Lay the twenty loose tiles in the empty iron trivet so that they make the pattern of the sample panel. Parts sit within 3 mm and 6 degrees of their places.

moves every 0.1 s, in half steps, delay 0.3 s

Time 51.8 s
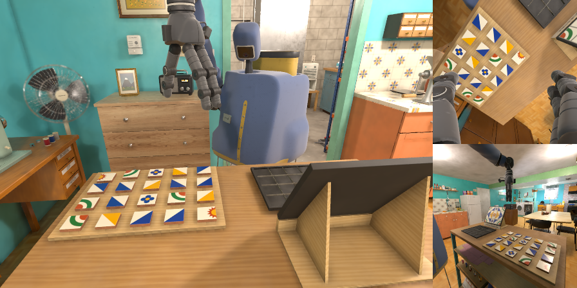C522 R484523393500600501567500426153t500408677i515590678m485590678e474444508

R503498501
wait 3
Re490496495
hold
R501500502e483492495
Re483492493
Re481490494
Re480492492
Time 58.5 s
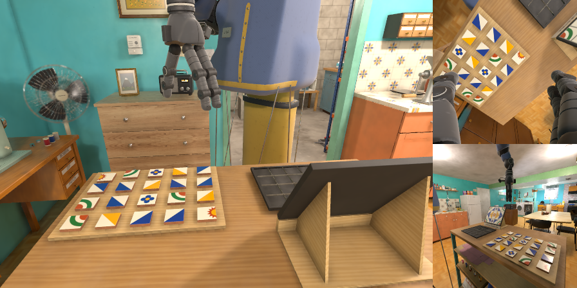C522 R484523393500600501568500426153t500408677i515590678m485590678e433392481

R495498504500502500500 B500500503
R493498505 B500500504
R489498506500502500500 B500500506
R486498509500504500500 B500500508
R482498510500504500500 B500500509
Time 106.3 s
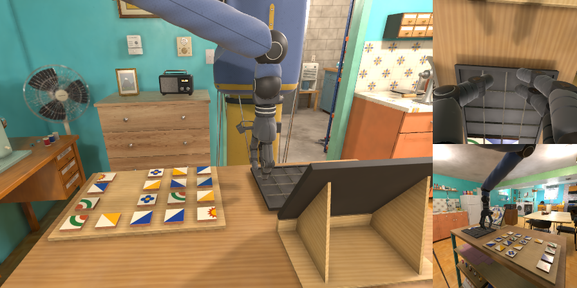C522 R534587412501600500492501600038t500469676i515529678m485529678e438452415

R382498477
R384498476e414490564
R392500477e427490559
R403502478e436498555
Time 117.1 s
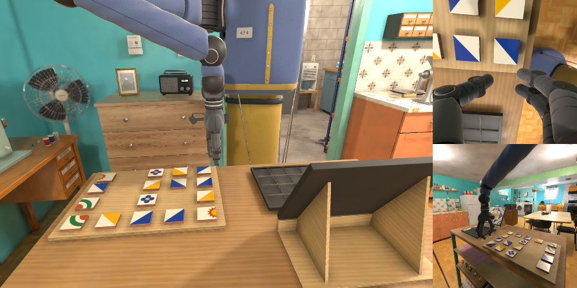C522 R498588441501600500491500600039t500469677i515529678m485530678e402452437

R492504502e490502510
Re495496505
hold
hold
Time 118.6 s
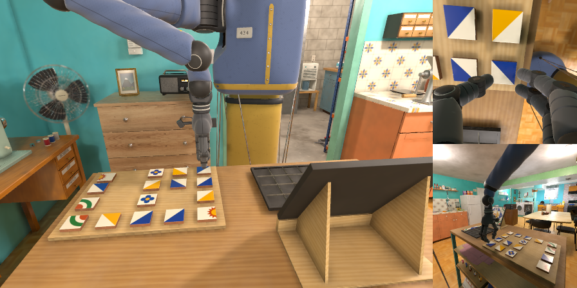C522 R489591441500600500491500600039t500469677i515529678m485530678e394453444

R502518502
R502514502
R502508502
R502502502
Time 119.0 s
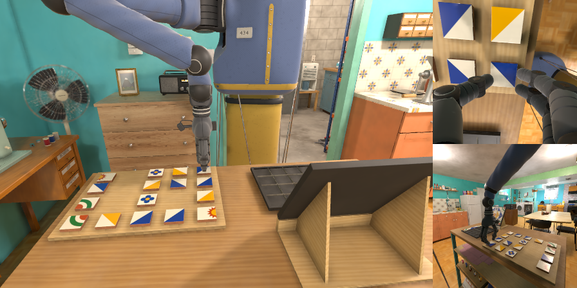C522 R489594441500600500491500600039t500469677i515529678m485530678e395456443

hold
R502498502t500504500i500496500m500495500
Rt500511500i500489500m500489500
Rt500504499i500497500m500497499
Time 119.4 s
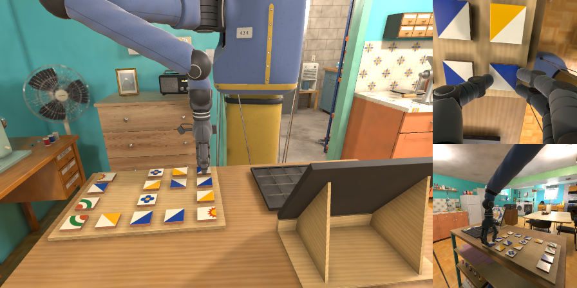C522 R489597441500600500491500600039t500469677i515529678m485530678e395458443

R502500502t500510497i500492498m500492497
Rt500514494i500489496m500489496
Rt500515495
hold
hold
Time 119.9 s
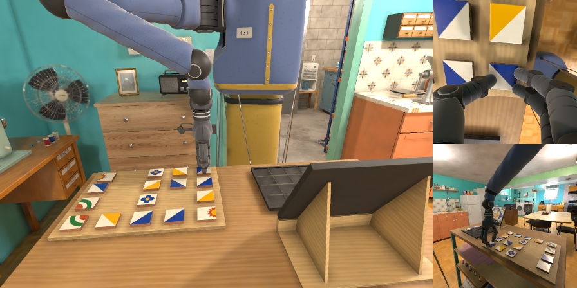C522 R489596441500600500491500600029t500474676i515525678m485524678e395458443

R502494502
R504484501
R517470494
R534458488
R559460479e547472461
R581468468e570476444
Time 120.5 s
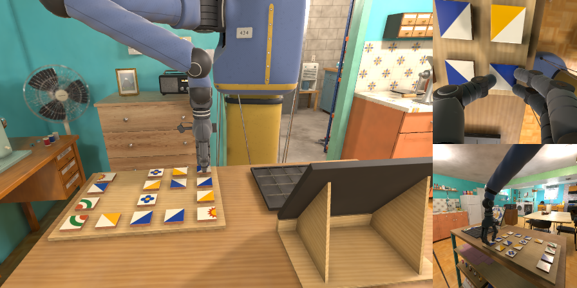C522 R489595441500600500491500600029t500474676i515525678m485525678e395457443

R600478460e588486434
R611486455e601494431
R616494452e605506436
R616496452e604510444
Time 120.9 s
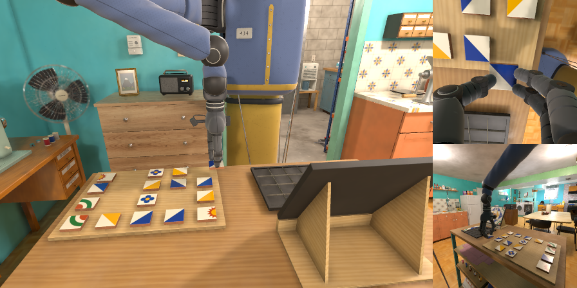C522 R501588436500600500491500600029t500474676i515525678m485525678e406452434

R615496454e604510450
R616494452e599504456
R616498452e600510461
R616498452e601510467
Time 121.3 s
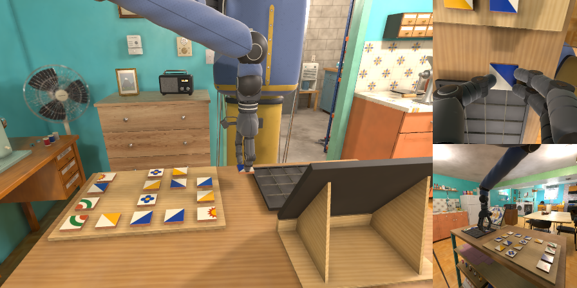C522 R526587425500600501491499600029t500474676i515525678m485525678e431451419

R617498454e605514473
R617498454e604514477
R611502455e594514481
R603504457e589514486
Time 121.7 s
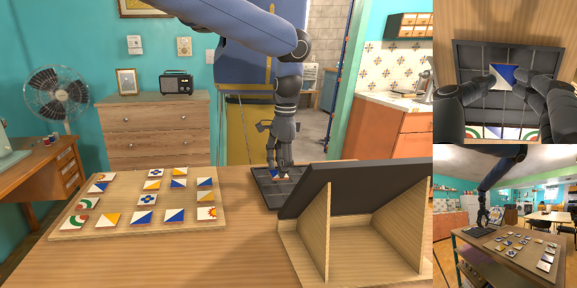C522 R554586412499600501491499600029t500474676i515525678m485525678e455452409

R586510465
R570516472
R551516479
R536516486
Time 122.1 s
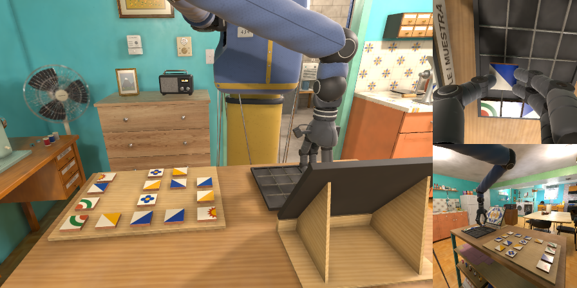C522 R578587402500600501491499600029t500474676i515525678m485525678e478455405

R521512491
R512508497
R504504501
hold
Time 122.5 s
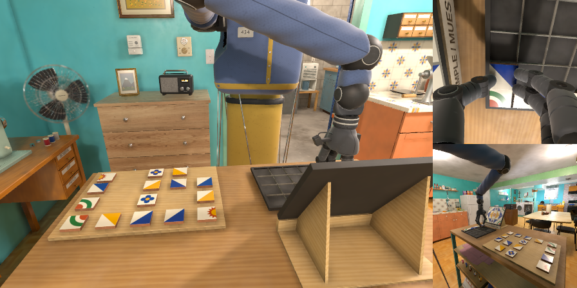C522 R589591398500600501491499600029t500474676i515525678m485525678e490459404

R500498502
hold
hold
R502502502500502500500
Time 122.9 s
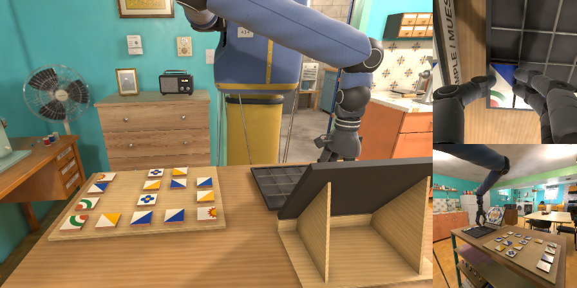C522 R589592398500600500491500600029t500474676i515525678m485525678e492460404

R503508503
R503510503
R502508502
R500506502
R500506502
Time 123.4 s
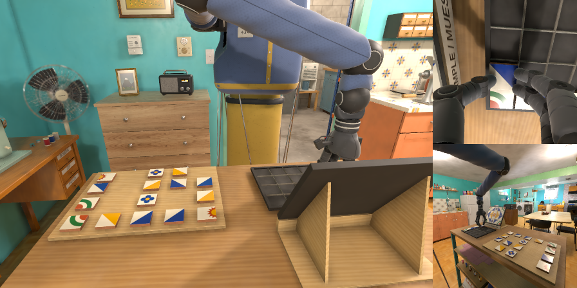C522 R589594398500600500492500600029t500474676i515525678m485525678e492461404

R502506500
R502504500
hold
hold
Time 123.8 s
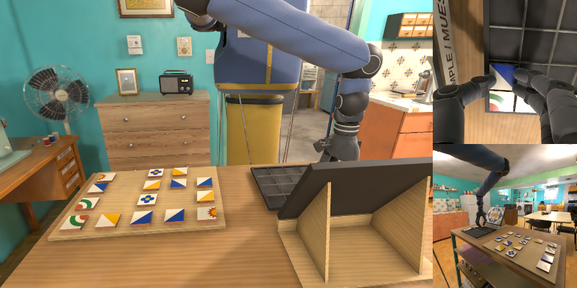C522 R589596398500600500492500600029t500474676i515525678m485525678e492463404

hold
Rt500513496i500490497m500490497
Rt500507498i500495499m500495499
Rt500499500i500501500m500501500
Rt500497500i500504500m500504500
Rt500496500
hold
Rt500499500i500501500
hold
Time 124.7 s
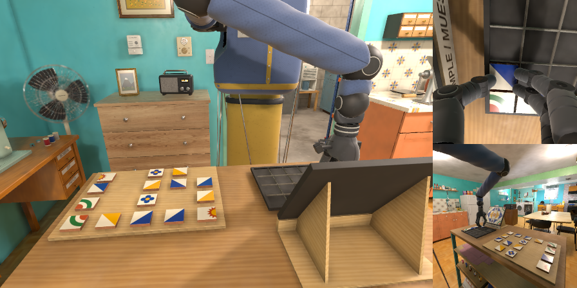C522 R589596397500600500492500600031t500473676i515526678m485526678e492463404

R500496502
R500490502
R492478502t500499500i500501500m500501500
R477466499
R456462495
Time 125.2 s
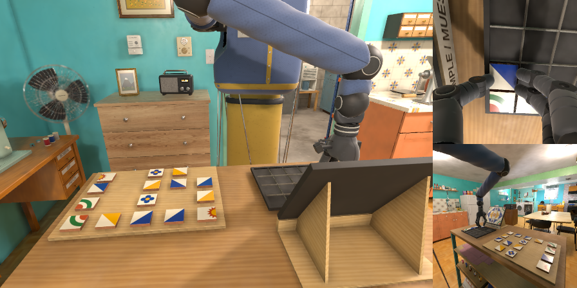C522 R589596398500600500492500600036t500470676i515528678m485528678e492463404

R433468492e433472504
R407478488e416474508
R388484486e394478513
R380490486e387482519
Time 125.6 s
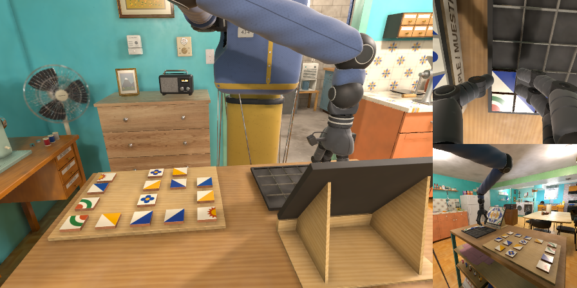C522 R584590397500600500492500600038t500469677i515529678m485529678e486459404

R380496484e395486523
R380498484
R382496483
R380498484
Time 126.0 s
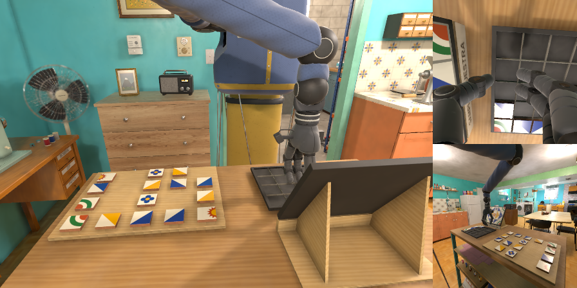C522 R557587393501600500492500600038t500469677i515529678m485529678e464453407

R380498486e402486540
R380498484
R380498484
R380498486
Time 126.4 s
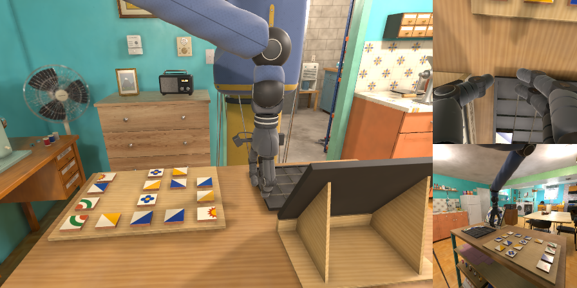C522 R530587389501600500492500600038t500469677i515529678m485529678e440451415

R382496483e417490551
R380498484e423490552
R380498484e428492553
R380498486e432492554
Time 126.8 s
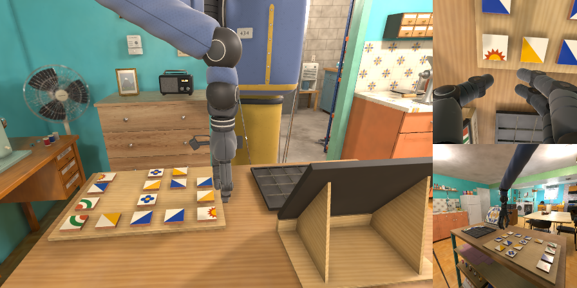C522 R502587385501600500492500600038t500469677i515529678m485529678e419448425

R382496483
R380496484498500502500
R380498484
R384498485e453498547
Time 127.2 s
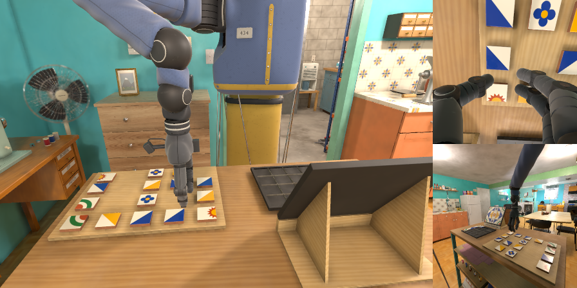C522 R475587381501600500492500600038t500469677i515529678m485529678e403445437

R390500485e464498539
R403502487e467516534
R418506491e465538534
R437510493e473536526
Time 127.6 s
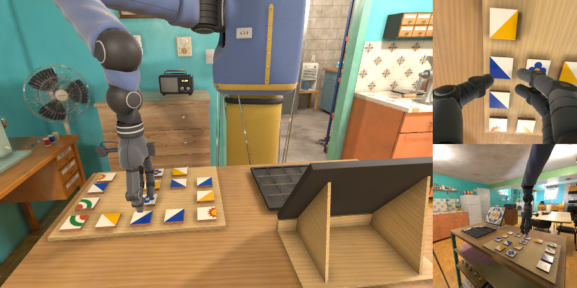C522 R448587377501600500492500600038t500469677i515529678m485529678e390445449

R456510495e487522513
R472506496e495506505
R487504499e502506498
R496502501
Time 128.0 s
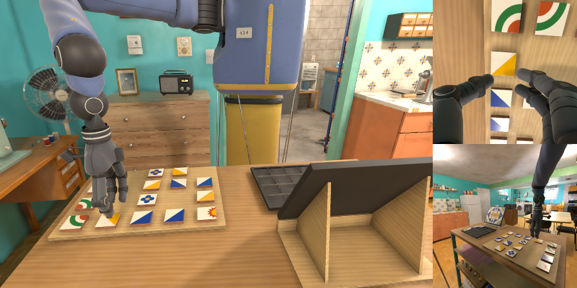C522 R431589375501600500492500600038t500469677i515529678m485529678e383449457

hold
hold
hold
R502508502
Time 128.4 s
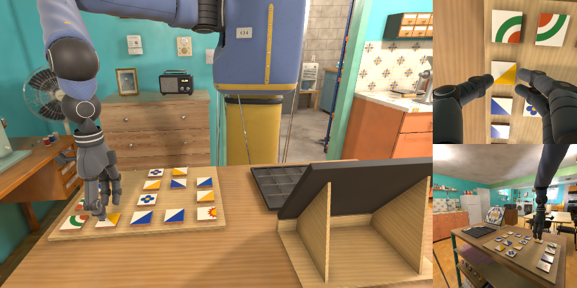C522 R428591374500600500492500600038t500469677i515529678m485529678e382450458

R502518502
R502520502
R504516501
R504512501
R502508502
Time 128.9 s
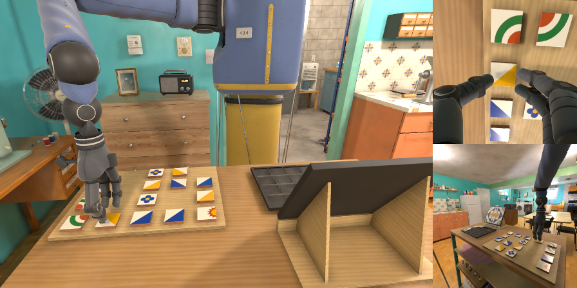C522 R428593374500600500492500600038t500469677i515529678m485529678e382452457

hold
hold
Rt500504500i500496500m500496500
Rt500508500i500493500m500493500
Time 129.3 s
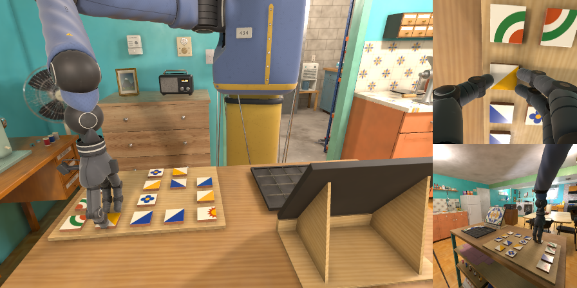C522 R428597374500600500492500600038t500469677i515529678m485529678e383454456

Rt500506499i500496499m500496499
R502500502t500511496i500491497m500491497
Rt500514495i500488497m500488497
Ri500489497m500489497
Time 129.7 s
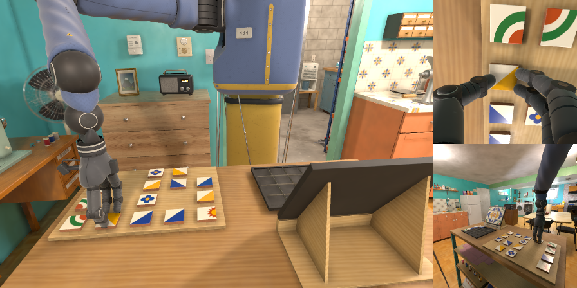C522 R428597374500600500492500600030t500474677i515526678m485526678e383454456

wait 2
R503494503
R505484503500498500500
R518468506500494500500
R535456511500490500500
R561458515498484500500
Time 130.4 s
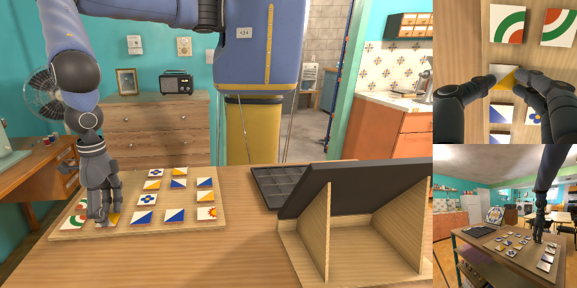C522 R428597374500600500492500600029t500474676i515525678m485525678e383454456

R584466518500478500500e522480477
R603476522500472500500e533484464
R618484525500468500500e542488456
R623494530502466500500
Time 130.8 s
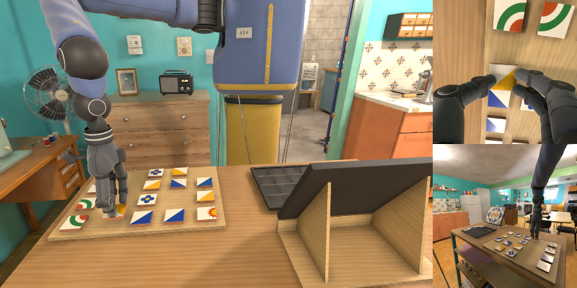C522 R433590376500600500486500599029t500474676i515525678m485525678e383450456

R623496530502466500500
R623496530500466500500
R623496530500466500500e560500446
R623498530502466500500e566496445
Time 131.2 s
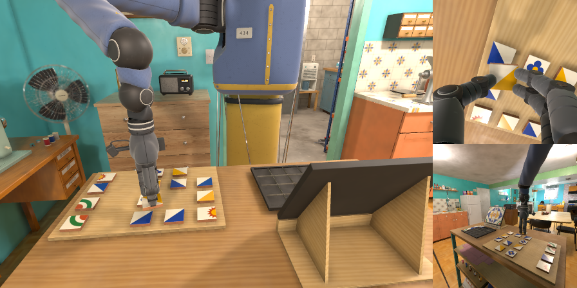C522 R460586381500600499461500592029t500474676i515525678m485525678e392446447

R623498530500466500500e573500443
R623498530500466500500e572502447
R623496528500466498500e581504447
R623496528502466498500e581506451
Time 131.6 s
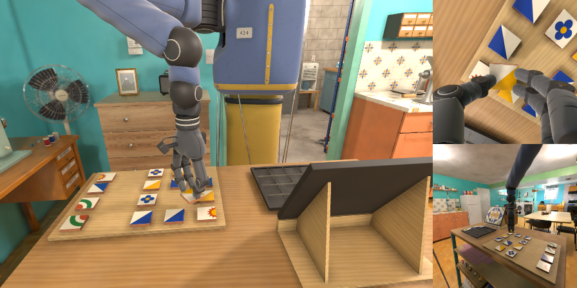C522 R483586387500600500441500581029t500474676i515525678m485525678e406445435

R623496530502466500500e591504449
R622500532500466500500e594508453
R623496528500466498500e595504458
R621498530500466500500
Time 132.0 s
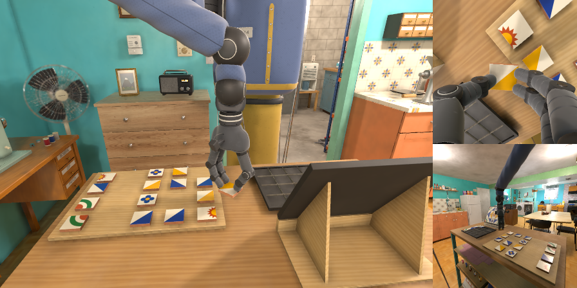C522 R510586393500600499422500563029t500474676i515525678m485525678e425445422

R621496529500466500500
R623498530500466498500
R623498530500466498500
R615500528500466500500e608504480
